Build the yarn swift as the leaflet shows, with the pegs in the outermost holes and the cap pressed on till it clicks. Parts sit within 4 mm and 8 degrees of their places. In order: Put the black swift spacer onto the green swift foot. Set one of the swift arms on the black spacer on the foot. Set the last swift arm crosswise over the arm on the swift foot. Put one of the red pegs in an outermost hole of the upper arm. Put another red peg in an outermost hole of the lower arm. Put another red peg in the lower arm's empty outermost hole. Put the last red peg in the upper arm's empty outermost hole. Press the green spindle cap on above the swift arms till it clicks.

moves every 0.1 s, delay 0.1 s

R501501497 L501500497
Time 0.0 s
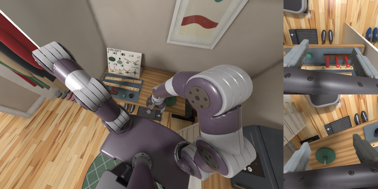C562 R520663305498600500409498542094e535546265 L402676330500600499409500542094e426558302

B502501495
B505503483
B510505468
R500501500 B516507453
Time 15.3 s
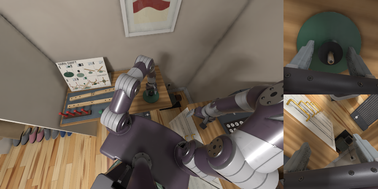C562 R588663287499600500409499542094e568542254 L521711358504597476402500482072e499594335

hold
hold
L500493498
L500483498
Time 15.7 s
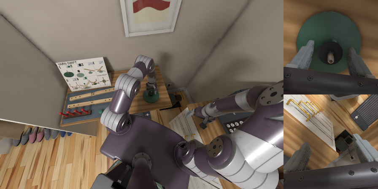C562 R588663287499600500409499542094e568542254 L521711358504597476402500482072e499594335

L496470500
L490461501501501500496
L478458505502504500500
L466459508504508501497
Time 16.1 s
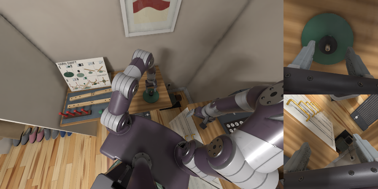C562 R587663287499600500409499542094e568542254 L518697359504597477401501483068e496584332

L455467510505512501500
L449475511506515501497
L445484511507516501500
L442490510508517501500
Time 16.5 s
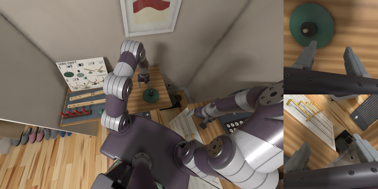C562 R588663287499600500409499542094e568542255 L499684365501599485400501501062e485570329

L441495508508518500500
L441497506508519500500
L441501504506519500500
L441503503505519499500
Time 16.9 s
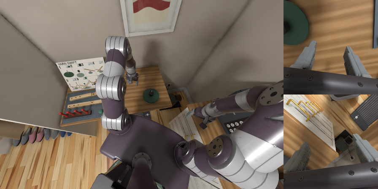C562 R588663287499600500409499542094e568542255 L479682368500600495403501524062e472565327

L441506502504519499500
L440507500503519500500
L441508499502519500500
L442509498501520501500
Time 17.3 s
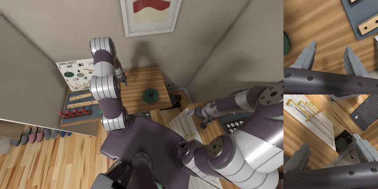C562 R588663287499600500409499542094e569542255 L452684369502600501415501552062e456566327

L441511496500520502500
L441512495499519503500
L441512495498519503500
L441513494498519504500
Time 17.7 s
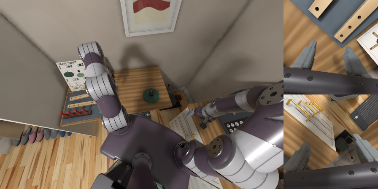C562 R588663287499600500409499542094e569542255 L428688369501600500433501574062e442571327

L441514493498518504500
L441515493498518505500
L442517494499517504500
L445520494499516503500
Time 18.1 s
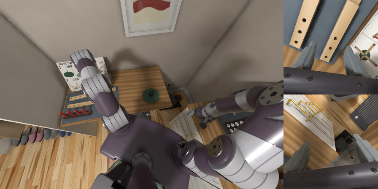C562 R588663287499600500409499542094e569542255 L403694367496600497455501589062e429580327

L454524494500514503500
L464526495500512502500
L478523496500508501500
L490519497501504501500
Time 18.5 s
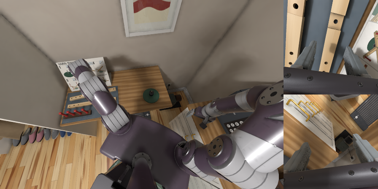C562 R588663287499600500409499542094e569542255 L386704366494600497472501596062e418593326

L498511498501502501500
hold
hold
L500500498
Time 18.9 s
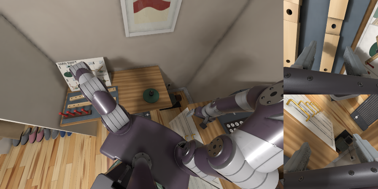C562 R588663287499600500409499542094e569542255 L384708366494600498475501597062e416598326

L500501498500500500493
L499506498
L499511498501500500496
L498517497
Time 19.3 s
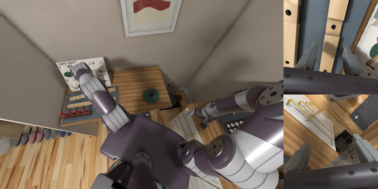C562 R588663287499600500409499542094e569542255 L384710366493600498475501597052e416599327

L498520497
L499518497
L500513498
L500506498
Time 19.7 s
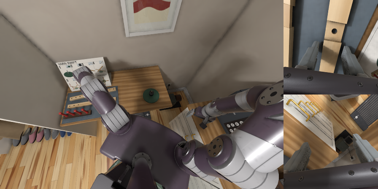C562 R588663287499600500409499542094e569542255 L383717365494600498474500597052e415606327

hold
hold
L501499498500500500460
L501500498500500500460
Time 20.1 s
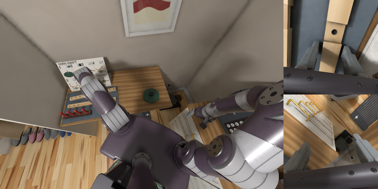C562 R588663287499600500409499542094e569542255 L383718365493600498474500597050e415607327

L500500498500500500465
hold
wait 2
L501492498
L503484498
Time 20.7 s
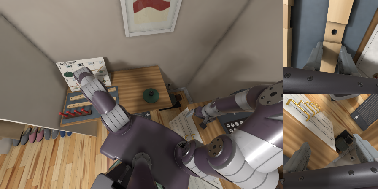C562 R588663287499600500409499542094e569542255 L383718365493600498474500597036e415608327

L511475499
L522471499
L535471500500501500500
L546476500
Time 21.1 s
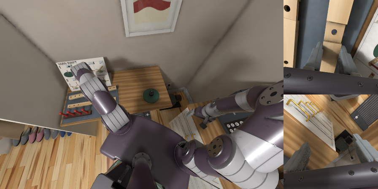C562 R588663287499600500409499542094e569542255 L386711365493600498474500597036e418597327

L551480500
L552483500499501500500
L553485499
L553486498500501500500
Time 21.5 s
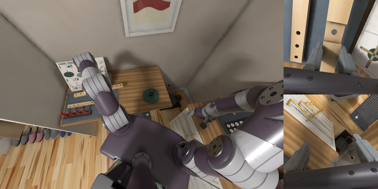C562 R588663287499600500409499542094e569542255 L405701366492600498475499597036e430584329

L554486498
L554487498500501499500
L554488498500502500500
L553489497
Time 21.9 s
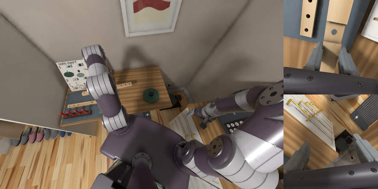C562 R588663287499600500409499542094e569542255 L430694367491600499476499597036e444575330

L554490497
L554490497500501499500
L554490496500502499500
L554491496
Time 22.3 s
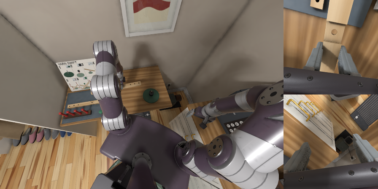C562 R588663287499600500409499542094e569542255 L452690366490600499477499597036e459570329

L554492495
L554492495500501499500
L555493496500502499500
L555494496
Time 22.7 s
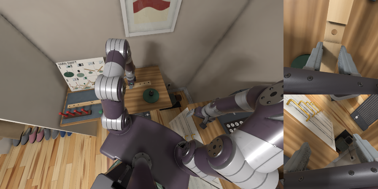C562 R588663287499600500409499542094e568542255 L475686365490600499478499598036e473567326

L555495495500501499500
L554496494
L555498494500501499500
L555500494500502499500
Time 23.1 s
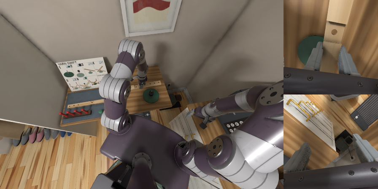C562 R588663287499600500409499542094e568542255 L497684364491600499480499598036e486567323

L555504494
L552508494
L545514494
L535518495501501499500
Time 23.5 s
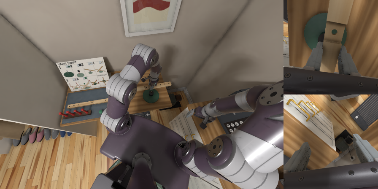C562 R588663287499600500409499542094e568542255 L517685362491600499481499598036e500571322

R499500498 L520519496
L507516497
L500509498
L499502498
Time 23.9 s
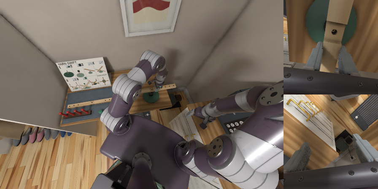C562 R587663287499600500409499542094e568542254 L530692361491600500482499598036e506579322

L499500498500500500500
hold
hold
L499502499
L498504498
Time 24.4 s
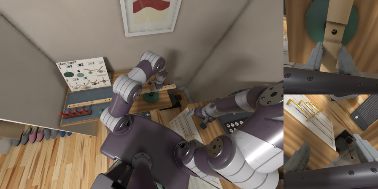C562 R588663287499600500409499542094e568542254 L530694361492600499482499598036e506579323

L498505498499500501500
L498505498
L499506498500500500500
L499506498
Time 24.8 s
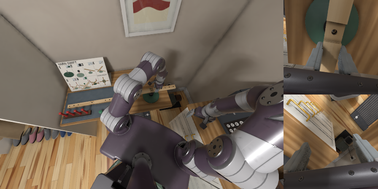C562 R588663287499600500409499542094e568542254 L530696361491600498482500598036e507581323

L499505498
hold
L498501498
hold
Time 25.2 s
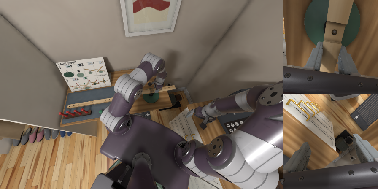C562 R588663287499600500409499542094e568542254 L530698361491600499482500598036e507583324

hold
L498503499
L497507500
L497510500
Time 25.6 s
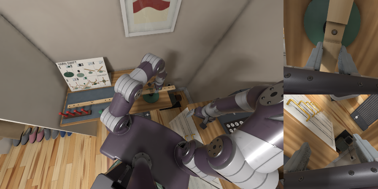C562 R588663287499600500409499542094e568542255 L530699361491600499482500598036e507583324

L497511499
L497511499
L497509499
hold
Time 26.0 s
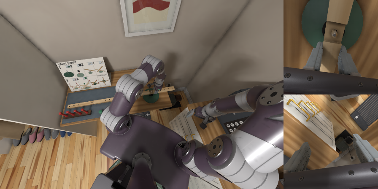C562 R587663287499600500409498542094e568542255 L530703361492600498481500598036e507587326

hold
L497501499
hold
L498500498500500500500
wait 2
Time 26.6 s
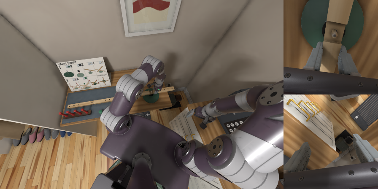C562 R588663287499600500409499542094e568542255 L530704361492600498481500598036e508588326

hold
L498499498
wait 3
L498499498500500500522
L498500498
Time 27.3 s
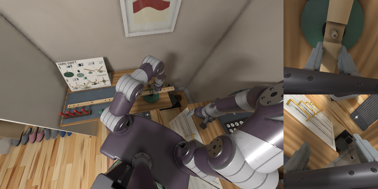C562 R588663287499600500409499542094e568542254 L530704361492600498481500598038e508588325

hold
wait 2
L499500498
hold
hold
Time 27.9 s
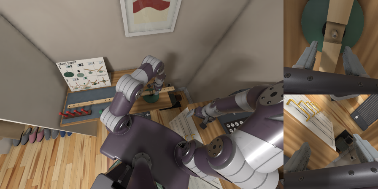C562 R588663287499600500409499542094e568542254 L530704361492600498481501598058e508588326

L498499498
L498493499501500501500
L496486500
L488478501
L476474501500500499503
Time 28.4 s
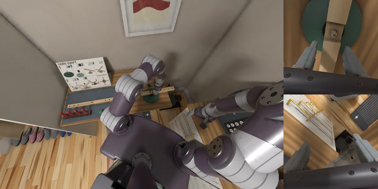C562 R588663287499600500409499542094e568542254 L529701361491600499481500598058e507585325

L463475502501501498500
L453479502501501497500
L448484502501500497500
L446488501500500496500
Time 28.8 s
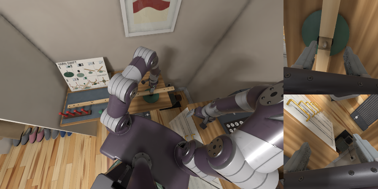C562 R588663287498600500409498542094e568542255 L516691363495600500482499598061e497574324

L447491500500500495500
L446493499501500495500
L446495498501500496500
L445496496501500496500
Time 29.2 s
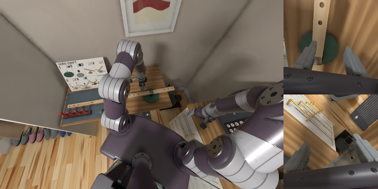C562 R588663287498600500409498542094e568542255 L494686364502600501482499598061e481567324

L445497495501500496500
L445498494500500496500
L445499494
L444500492500500499500
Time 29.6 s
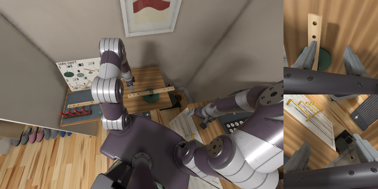C562 R588663287499600500409498542094e569542255 L472685363508600502482499598061e465564323

L444501491
L445503490500500501500
L445504488500500503500
L444505487500500504500
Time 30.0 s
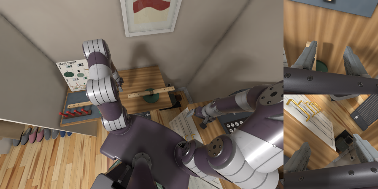C562 R588663287499600500409499542094e569542255 L449685360510599502482500598061e450565321

L444507486499500505500
L446508485499500505500
L446510484499500506500
L445511482499500506500
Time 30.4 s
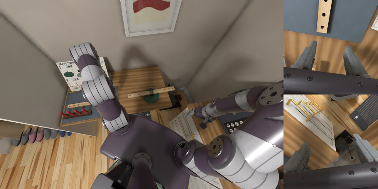C562 R588663287499600500409499542094e569542255 L427687355505600501482499598061e438568319

L448514481499500506500
L449516480499500506500
L451520479499500505500
L454523479499500504500
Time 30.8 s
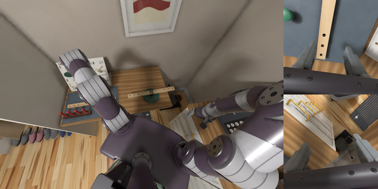C562 R588663287499600500409499542094e569542255 L405693348497600500482499598061e426574316

L462526482499500504500
L472527486
L484524490
L493518495
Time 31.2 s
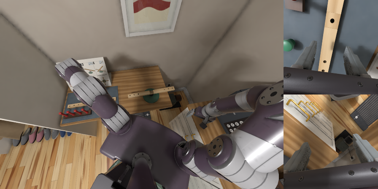C562 R588663287499600500409499542094e569542255 L389703341493600499482500598061e416584314

L498510498
hold
L500501498
hold
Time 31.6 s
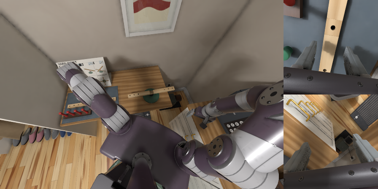C562 R588663287499600500409499542094e569542255 L387708341493600499482500598061e414588314

L500501498501500500495
L500506498
L499512498500501499496
L499518498
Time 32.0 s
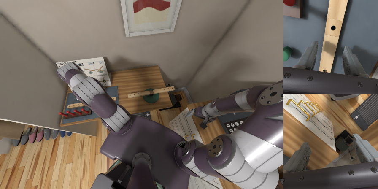C562 R588663287499600500409499542094e569542255 L387709340492600500482499598056e414589315

L498520498
L498518498
L499513499
L500507498
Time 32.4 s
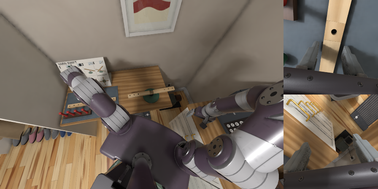C562 R588663287499600500409499542094e569542255 L387716340493600499483500599051e412596316

hold
hold
L500500499500500500460
L500500499500500500460
